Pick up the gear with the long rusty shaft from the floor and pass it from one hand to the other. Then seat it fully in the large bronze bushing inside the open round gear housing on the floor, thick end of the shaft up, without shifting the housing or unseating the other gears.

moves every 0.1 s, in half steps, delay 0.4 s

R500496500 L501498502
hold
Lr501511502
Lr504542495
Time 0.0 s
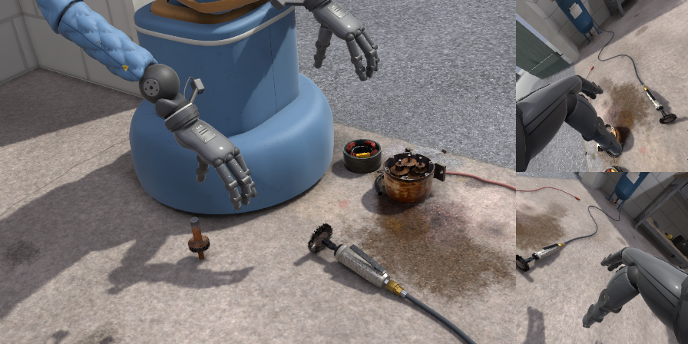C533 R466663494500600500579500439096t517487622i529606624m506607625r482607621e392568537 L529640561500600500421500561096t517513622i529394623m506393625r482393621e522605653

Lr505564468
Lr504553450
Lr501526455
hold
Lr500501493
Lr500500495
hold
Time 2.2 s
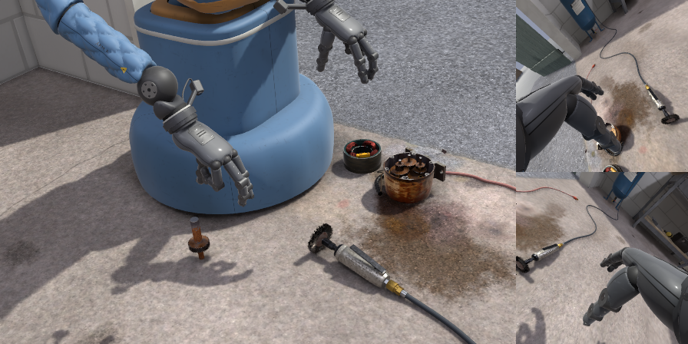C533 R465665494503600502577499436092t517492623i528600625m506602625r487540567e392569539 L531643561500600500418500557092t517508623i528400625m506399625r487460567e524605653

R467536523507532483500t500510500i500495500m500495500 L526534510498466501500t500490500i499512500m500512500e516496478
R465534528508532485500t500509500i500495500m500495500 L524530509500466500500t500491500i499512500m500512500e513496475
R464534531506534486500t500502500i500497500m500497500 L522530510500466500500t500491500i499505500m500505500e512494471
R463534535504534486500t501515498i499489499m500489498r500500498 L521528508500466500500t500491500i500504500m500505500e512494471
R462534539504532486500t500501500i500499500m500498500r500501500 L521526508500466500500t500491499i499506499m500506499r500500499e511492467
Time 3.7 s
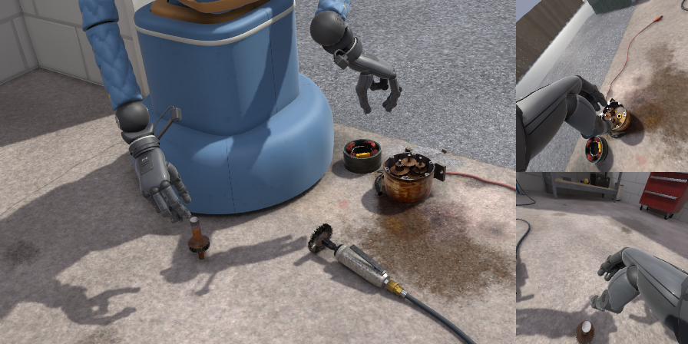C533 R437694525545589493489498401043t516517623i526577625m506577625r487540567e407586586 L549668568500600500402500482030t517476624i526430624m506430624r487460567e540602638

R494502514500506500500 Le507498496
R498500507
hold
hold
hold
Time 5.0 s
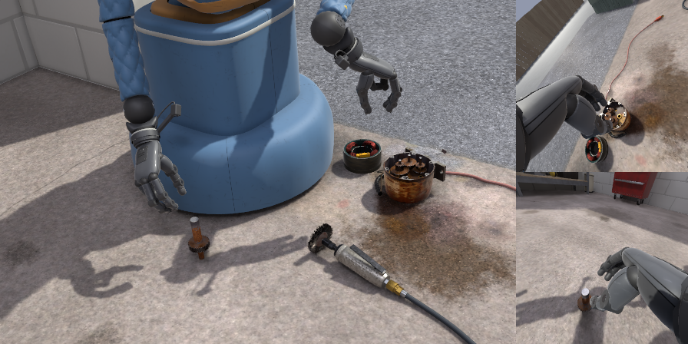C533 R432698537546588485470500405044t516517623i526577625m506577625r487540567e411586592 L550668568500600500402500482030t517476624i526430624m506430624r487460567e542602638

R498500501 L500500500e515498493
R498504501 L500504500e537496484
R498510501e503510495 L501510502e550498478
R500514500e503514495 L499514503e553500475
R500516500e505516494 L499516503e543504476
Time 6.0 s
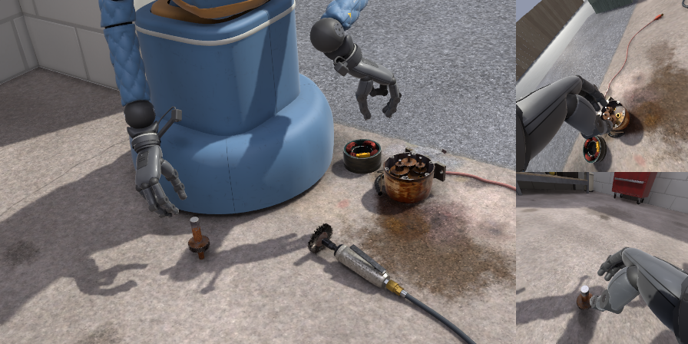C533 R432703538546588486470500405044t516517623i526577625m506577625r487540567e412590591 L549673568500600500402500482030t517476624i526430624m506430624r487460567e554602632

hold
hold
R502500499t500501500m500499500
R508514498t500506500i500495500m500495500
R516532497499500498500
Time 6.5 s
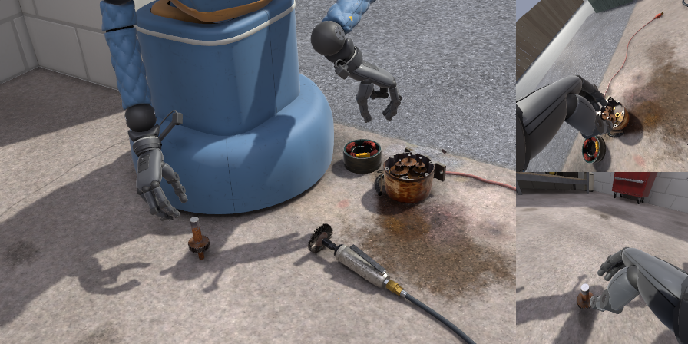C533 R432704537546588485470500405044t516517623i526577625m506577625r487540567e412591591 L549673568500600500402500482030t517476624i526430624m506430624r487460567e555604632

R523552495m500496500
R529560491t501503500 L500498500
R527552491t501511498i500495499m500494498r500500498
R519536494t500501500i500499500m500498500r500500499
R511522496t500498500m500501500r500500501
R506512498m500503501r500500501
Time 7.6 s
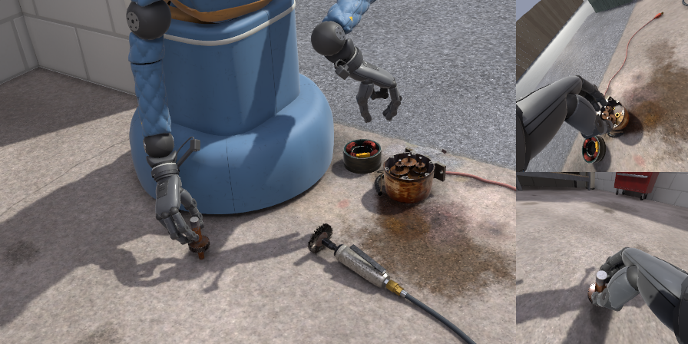C533 R440721535547587485470500405031t517524623i526571624m506571624r487540567e430606573 L549674568500600500402500482030t517476624i526430624m506430624r487460567e554604632

hold
Rt500502500i500498500m500497500
Rt500504500i500496500m500495500
Rm500495500
Rt500503500i500496500m500495500
Rt500503500i500496500m500495500
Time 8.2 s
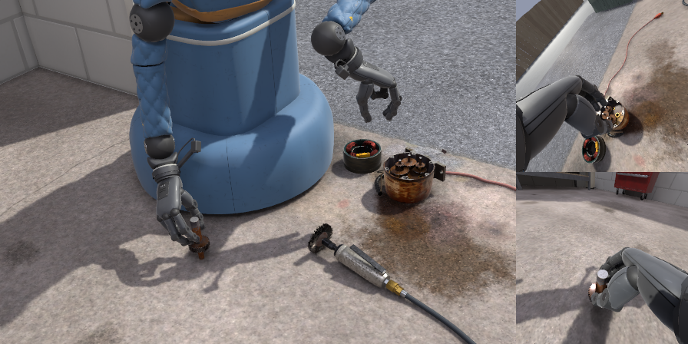C533 R440721535547587485470500405032t517523623i526571624m506571625r487540567e431607572 L549674568500600500402500482030t517476624i526430624m506430624r487460567e554604632

Ri500496500m500495500
Rt500503500i500496500m500495500
Rt500503500i500496500m500495500
Rt500503500i500496500m500501500
Rt500498500i500495500
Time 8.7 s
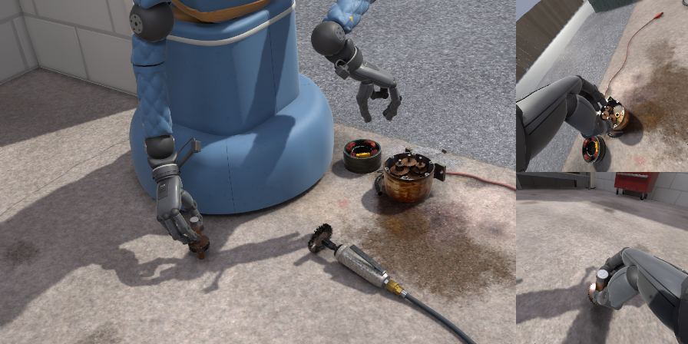C533 R440721535547587485470500405020t517527623i525565624m506564625r487540567e431607572 L549674568500600500402500482030t517476624i526430624m506430624r487460567e554604632

Rt499500500i500499500m500498499
Rt500506499i500497499m500494499r500500499
Rt501512498i500497499m500492498r500500497
Rt501510498i500497499m500495499
Rt501510497i500496498m500495497r500500497
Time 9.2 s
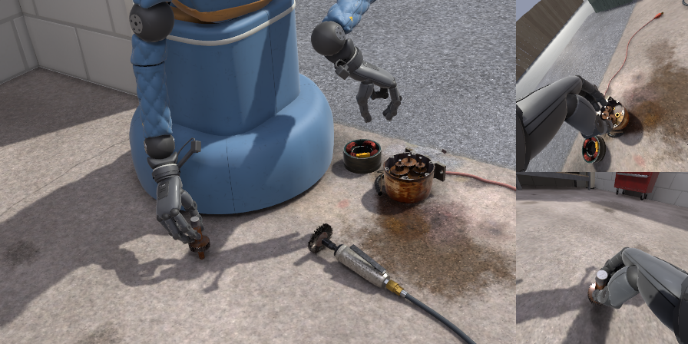C533 R440721535547587485470500405016t517528623i525560625m506562625r487540567e431607572 L549674568500600500402500482030t517476624i526430624m506430624r487460567e554604632

Rt501511497i500495498m500493497r500500497
Rt501512497r500500497
R500496500t501513496i499493498m500492497r500500497
Rr500500497
Rt501514496
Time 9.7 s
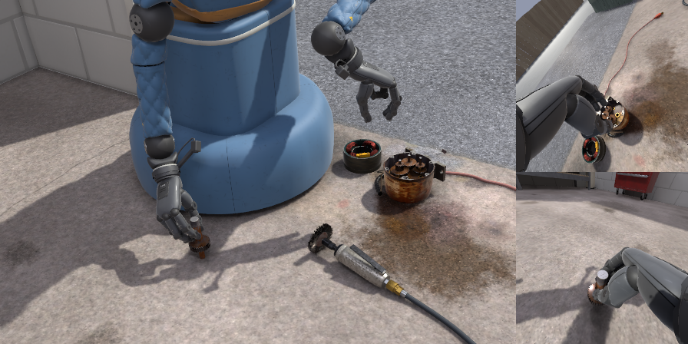C533 R440721535547587485470500405013t517530623i525560624m506559625r487540563e431607572 L549674568500600500402500482030t517476624i526430624m506430624r487460567e554604632

Rr500501497
Rm500491496
Rt502515496
Rr500501499
Rr500502499
Rt502516495i499492497
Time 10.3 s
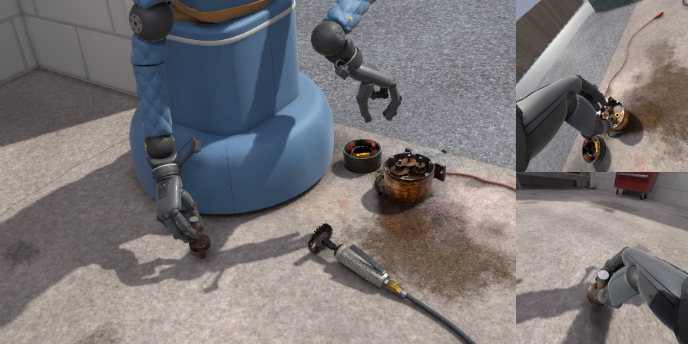C533 R440721535547587485470500405012t517531623i525560624m506559625r487541557e431607572 L549674568500600500402500482030t517476624i526430624m506430624r487460567e554604632

hold
Rm500490496
Rt502517495
hold
Rt502518494
Re492498494
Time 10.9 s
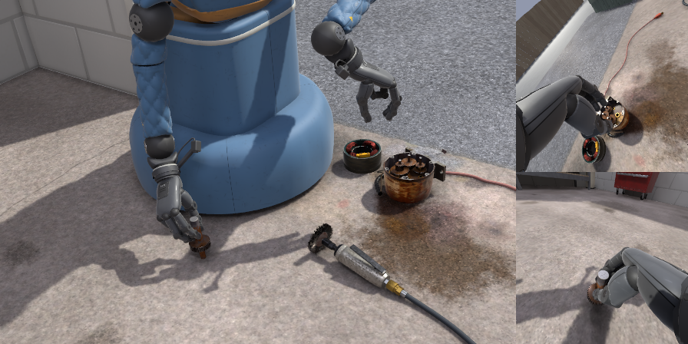C533 R440721535547587485470500405012t517531623i525559624m506559625r486543556e431607572 L549674568500600500402500482030t517476624i526430624m506430624r487460567e554604632

hold
Re492498488
hold
Re494498487
hold
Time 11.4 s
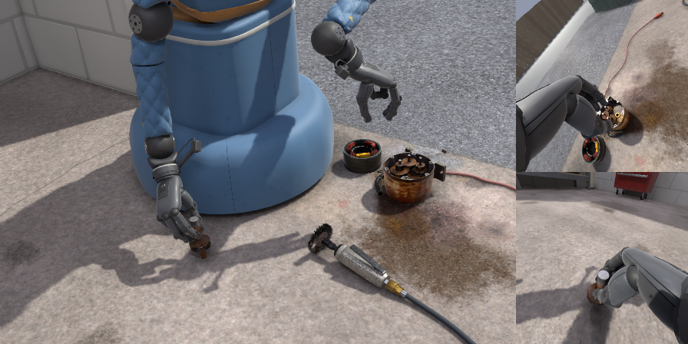C533 R440721535547587485470500405012t517531623i525559624m506559625r486543556e430607571 L549674568500600500402500482030t517476624i526430624m506430624r487460567e554604632

Re495500485
hold
Re497500484
hold
Re499500484
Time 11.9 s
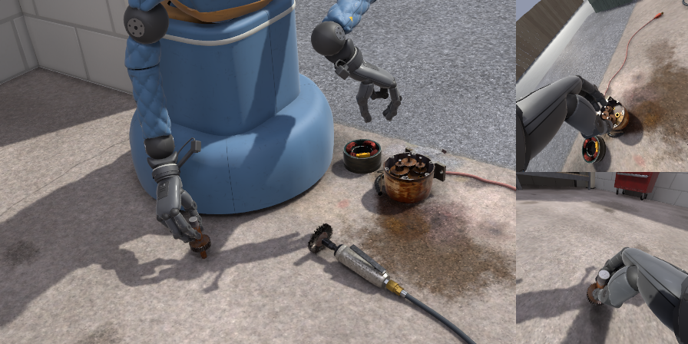C533 R440721535547587485470500405012t517531623i525560624m506559625r486543556e429606569 L549674568500600500402500482030t517476624i526430624m506430624r487460567e555604632

R501498502501500502500
R508498498504500511500e474488490
R516498497507502521500t502517495m500489495e459482496
R521498493509500527500
R523498493509498527500
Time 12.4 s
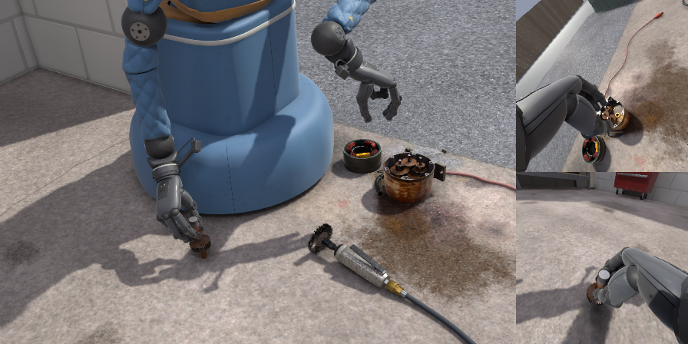C533 R440721535547587485470500405012t517531623i525560624m506559625r486543556e428606565 L549674568500600500402500482030t517476624i526430624m506430624r487460567e555604632

R525498492508500525500
R525500494507500523500
R523504495
R523508493499500498500
R521510493497500490500
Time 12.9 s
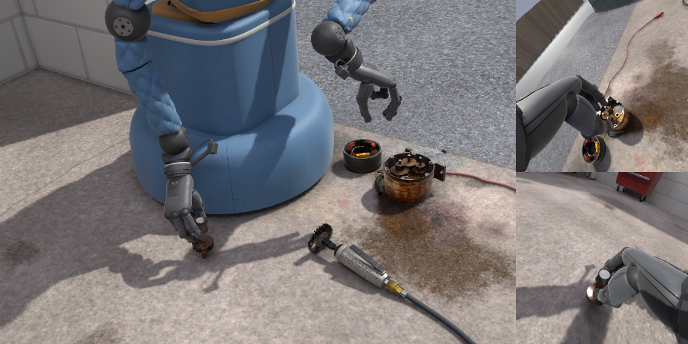C533 R444721534530595491470500405012t518531623i525560624m506559625r486543556e420603565 L549674568500600500402500482030t517476624i526430624m506430624r487460567e555604632

R522514495497500490500
R520516498498500492500
R518518498
R515516500499500498500t499518494m500492497
R508512499
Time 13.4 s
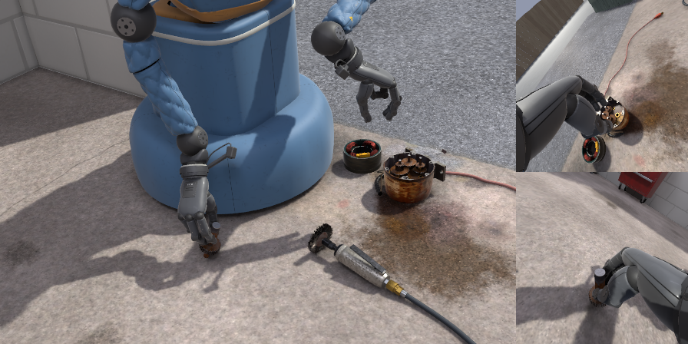C533 R450723531523597493470500405012t518531623i525560624m506558624r486543556e423604566 L549674568500600500402500482030t517476624i526430624m506430624r487460567e555604632

R503506501
hold
hold
hold
Rt501530488i499487495m500488494r500499501
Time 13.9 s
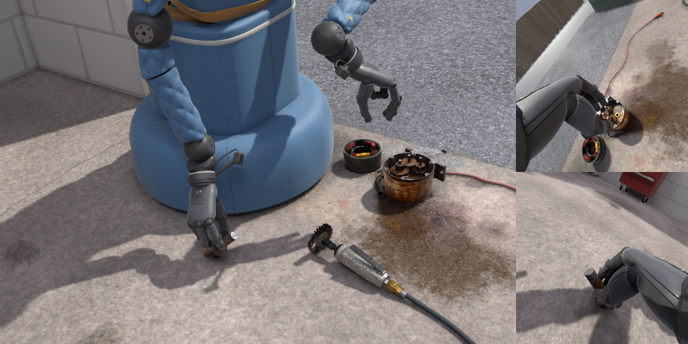C533 R455727530526596492470500405013t518529624i525560624m506557623r486543556e432608564 L549674568500600500402500482030t517476624i526430624m506430624r487460567e555604632

Rt503540481i499482493m500483491
Rt503540480i498481492m500482491
hold
Rr500501499
hold
hold
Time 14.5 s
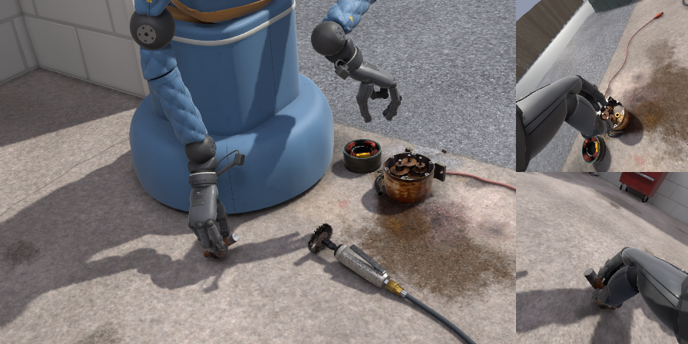C533 R455727530526596492470500405012t518530623i525560624m506558623r487542557e432608564 L549674568500600500402500482030t517476624i526430624m506430624r487460567e555604632

R496488501501496496500e482494491
R496476501499492492500e459484490
R500460500500488487500e439476492
R507448502501484483500e429468489
R516440505500478481500m500479489
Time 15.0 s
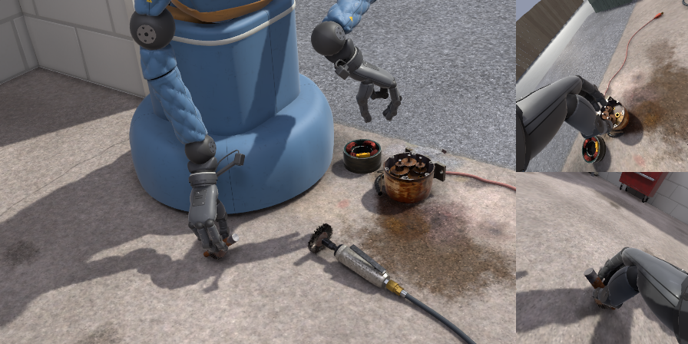C533 R455727530526596492470500405012t518531623i525560625m506558624r486543556e432608564 L549674568500600500402500482030t517476624i526430624m506430624r487460567e555604632

R531440511502474479500
R539444517501474477500
R543450518501474477500
R546452519501474477500
R549452516501474477500
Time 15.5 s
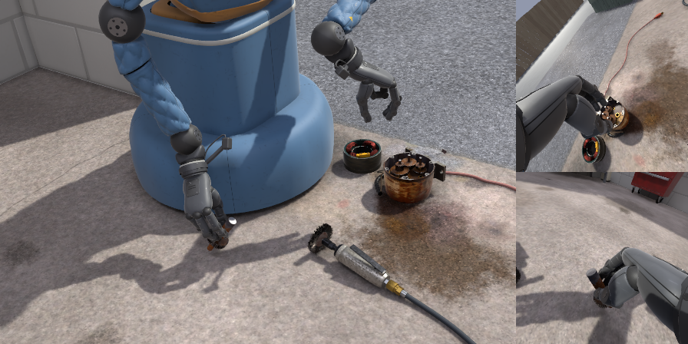C533 R458715531540592498486504401012t516531623i525560625m506559625r486543556e414599559 L549673568500600500402500482030t517476624i526430624m506430624r487460567e555604632

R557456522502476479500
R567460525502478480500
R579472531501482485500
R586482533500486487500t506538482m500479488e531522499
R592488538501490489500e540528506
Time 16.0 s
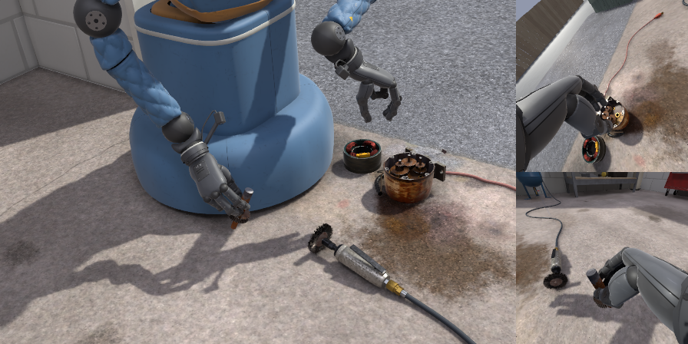C533 R470703536556582510509506401012t516531623i525560625m506559625r486543556e408595553 L549674568500600500402500482030t517476624i526430624m506430624r487460567e555604632

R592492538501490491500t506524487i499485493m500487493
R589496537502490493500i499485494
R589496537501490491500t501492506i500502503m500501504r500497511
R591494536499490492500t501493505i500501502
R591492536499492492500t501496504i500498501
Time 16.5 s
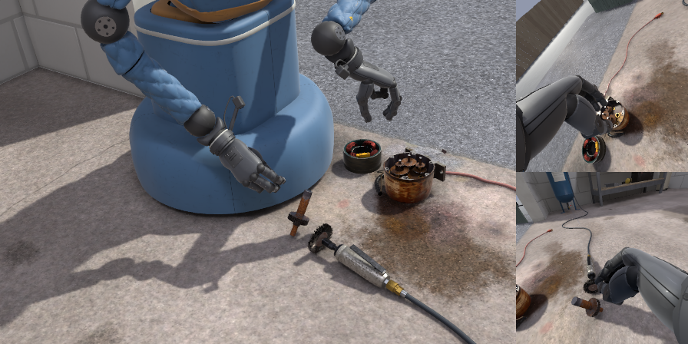C533 R492697545565573520525505403000t516547618i524553622m506550621r486543556e414598552 L549673568500600500402500482030t517476624i526430624m506430624r487460567e555604632

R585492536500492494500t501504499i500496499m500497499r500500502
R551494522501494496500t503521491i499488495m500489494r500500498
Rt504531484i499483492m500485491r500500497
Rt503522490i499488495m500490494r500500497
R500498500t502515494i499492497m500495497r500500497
